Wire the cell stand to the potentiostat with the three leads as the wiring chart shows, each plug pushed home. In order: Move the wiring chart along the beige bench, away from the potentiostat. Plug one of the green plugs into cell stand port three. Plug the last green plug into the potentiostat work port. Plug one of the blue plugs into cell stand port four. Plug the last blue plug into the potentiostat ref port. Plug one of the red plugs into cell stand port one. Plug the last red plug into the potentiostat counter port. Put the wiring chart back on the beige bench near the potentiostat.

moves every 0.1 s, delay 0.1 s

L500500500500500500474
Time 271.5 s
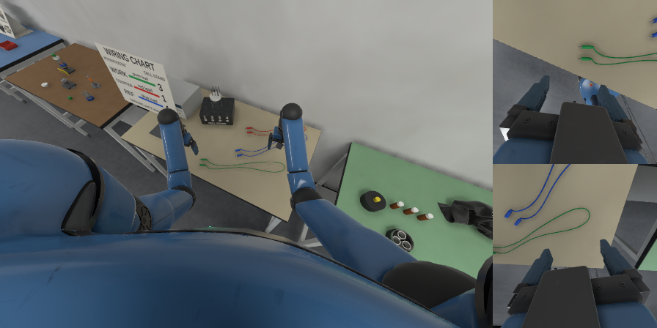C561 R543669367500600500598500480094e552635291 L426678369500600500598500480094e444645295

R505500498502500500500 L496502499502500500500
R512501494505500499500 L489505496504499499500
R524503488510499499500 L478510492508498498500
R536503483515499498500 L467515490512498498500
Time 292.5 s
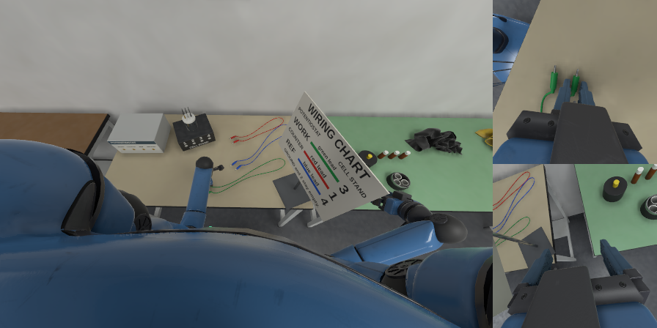C561 R631659309496574567600507497094e568652241 L446720337484598493461500592013e453653262

hold
hold
hold
hold
L499497500
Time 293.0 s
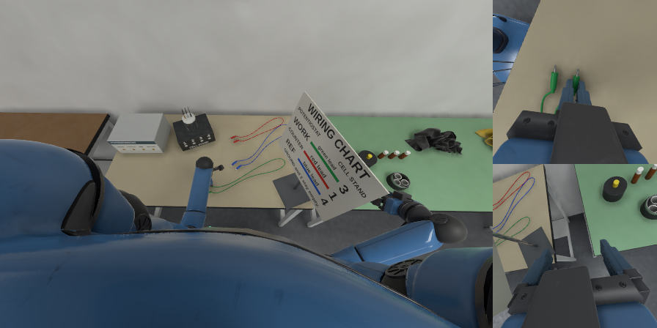C561 R631659309496574567600507497094e568652241 L446720337483598493461500592010e453653262

L499491502500501500500
L498483510500508500500
L497479520500516500500
L496486532500524500500
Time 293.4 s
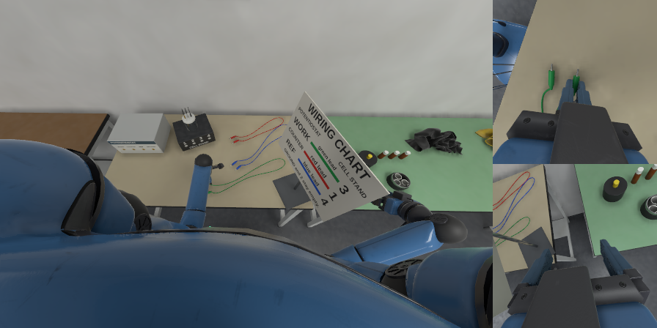C561 R631659309497574567600507497094e568652241 L445715340483598495469500595010e454653262

L495496541500531500500
L494498545500534500500
L494495546500535500500
L494495546501534500500
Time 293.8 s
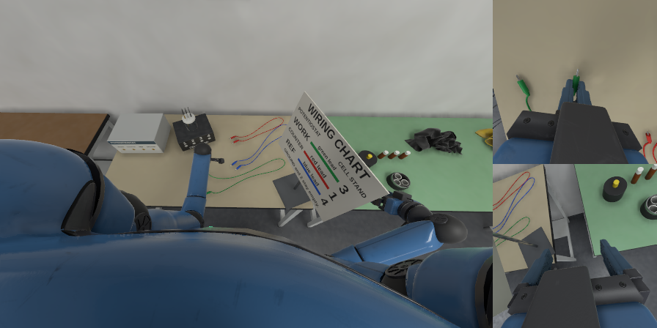C561 R631659309497574567600507497094e568652241 L442712360483598504523500597010e453651278

L494496546501534500500
L494496546501535500500
L494495545501535500500
L495489544500534500500
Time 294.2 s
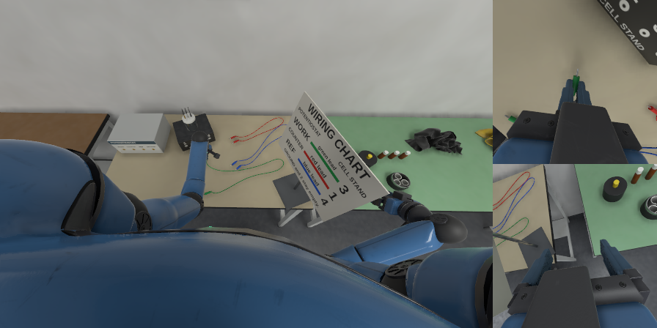C561 R631659309497574567600507497094e568652241 L439711381487598513569500572010e451646294

L496483542500532500500
L494492537501525500500
L493505529501515500500
L496510516501507500500
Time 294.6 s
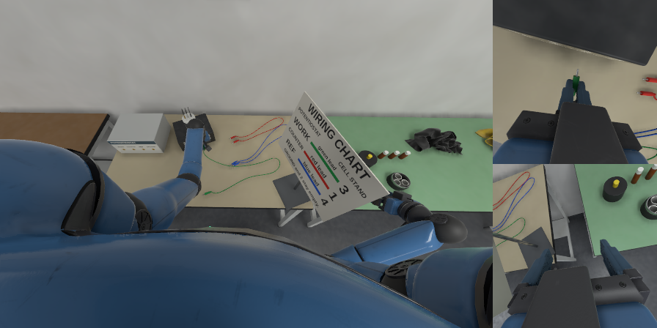C561 R631659309497574567600507497094e568652241 L437708396493598516590500544011e449640305

L499509505
L500505500
hold
hold
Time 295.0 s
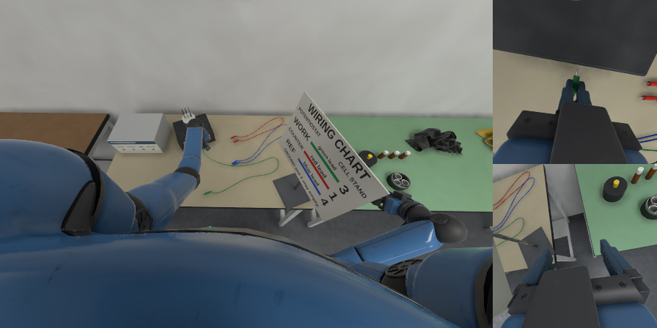C561 R631659309497574567600507497094e568652241 L436711399493598517591499540010e448636311

hold
hold
hold
L498500501499500501500
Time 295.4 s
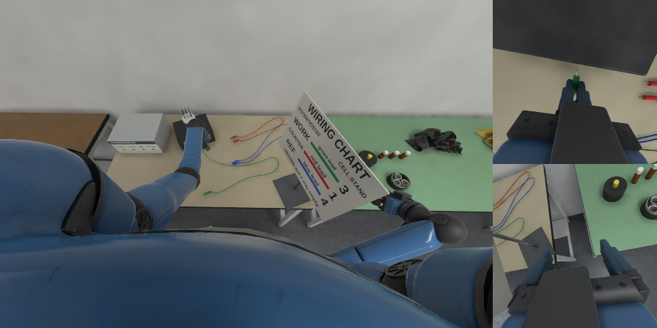C561 R631659309497574567600507497094e568652241 L436711399493598517591499540010e448637310

L497500503
L497499506
L497499508
L496500509
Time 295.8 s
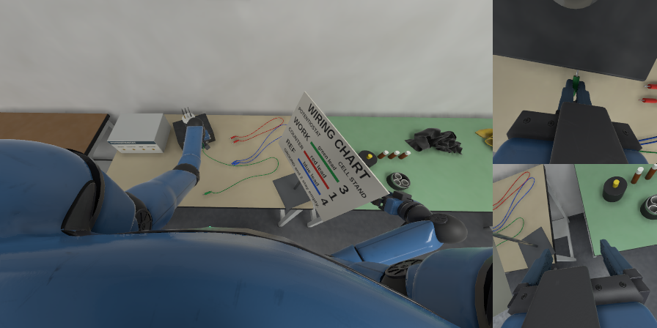C561 R631659309496574567600507497094e568652241 L435711401492598517591500540010e448635313

L496500509
L495499511
L494499514
L494501514
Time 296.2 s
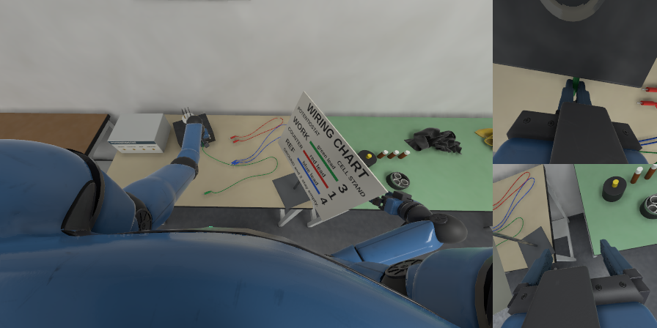C560 R631659309496574567600508497094e568652242 L433711404493598516592500540010e446631319

L495500512
hold
hold
hold
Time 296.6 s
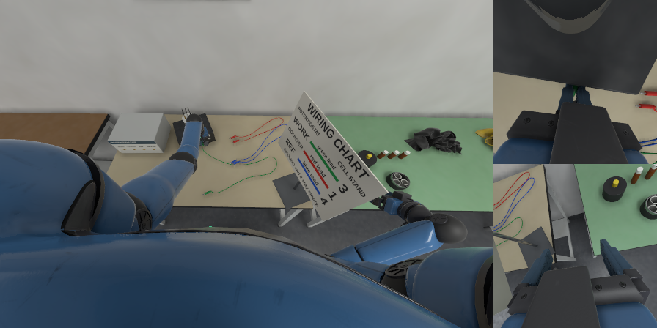C561 R631659309496574567600508497094e568652242 L433711406493599515592500540010e446628322

hold
L498500503
L500500499
L500500498
hold
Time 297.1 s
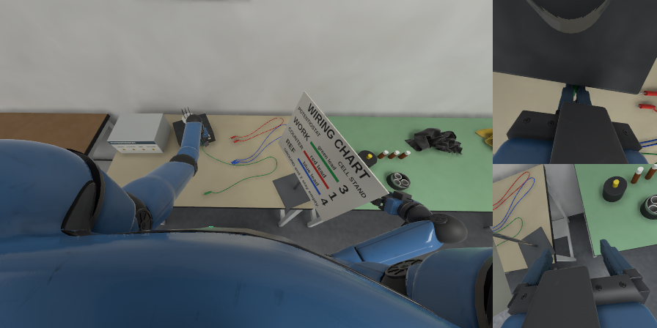C561 R631659309496574567600507497094e568652241 L433711404493598516592500540010e446630319

hold
L500500499499500500513
hold
hold
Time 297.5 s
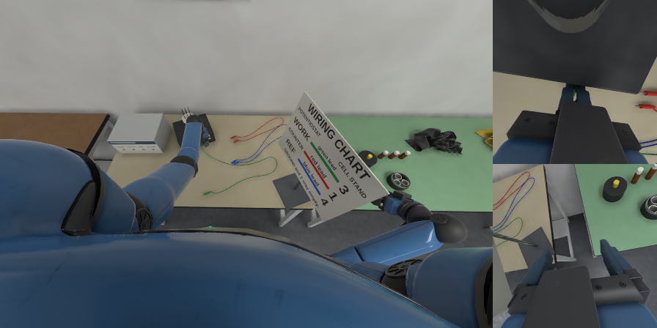C561 R631659309496574567600507497094e568652241 L433711405493598516592500540010e446630319

hold
hold
hold
L501496499501500501500
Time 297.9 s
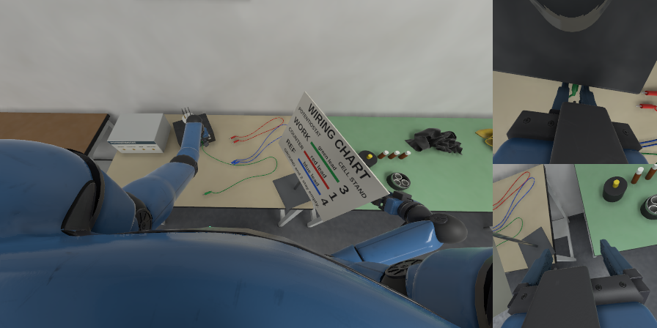C561 R631659309497574567600507497094e568652241 L433711404493598516592500540023e447630319

L501491497502499501500
L503485490503497501500
L505481482503493501500
L507487466502483501500
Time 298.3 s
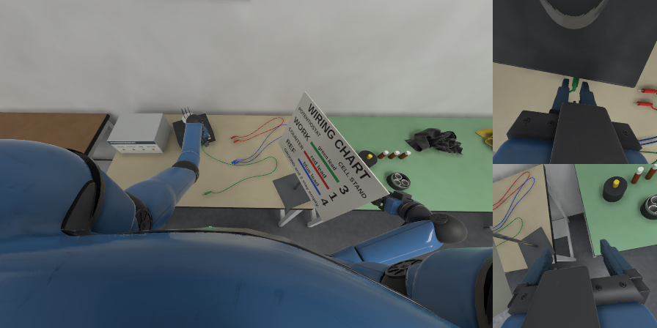C561 R631659309497575567600507497094e568652241 L434707402491598518591500542023e448635313

L508497453500474500500
L509503447499469499500
L509504446499467499500
L510504445499467499500
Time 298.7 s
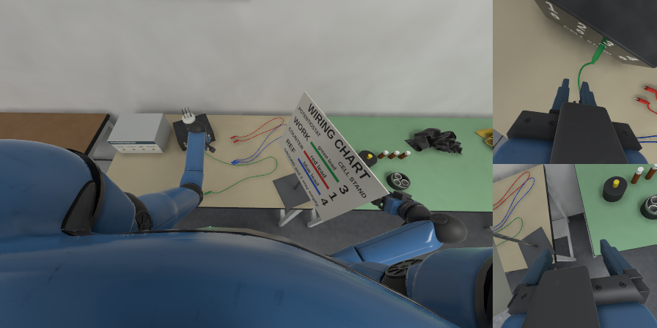C561 R631659309496574567600507497094e568652241 L438704381484598514566500575023e452647290

L510504446499468499500
L510504445499467499500
L511504445499467499500
L510503445499467499500
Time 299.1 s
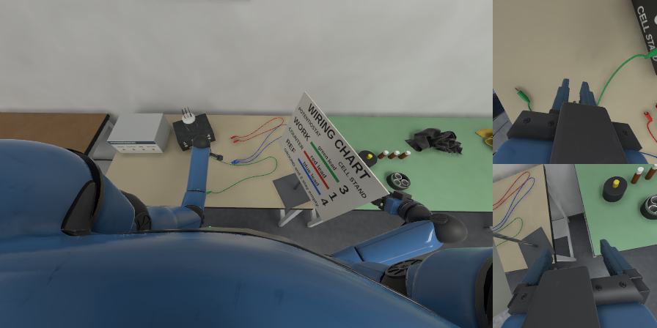C561 R631659309497574567600507497094e568652241 L443705360481598506528499596023e454651276

L511502446499468499500
L511500449499470499500
L510500454499472499500
L506505468500480499500
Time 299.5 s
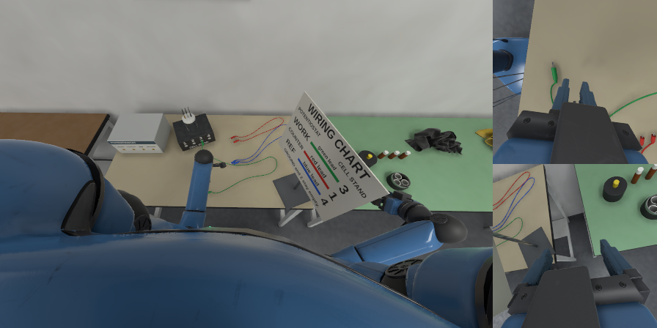C561 R631659309496574567600507497094e568652241 L448706334482598496475500597023e453653255

L502510483500490500500
L500508493499496500500
hold
hold
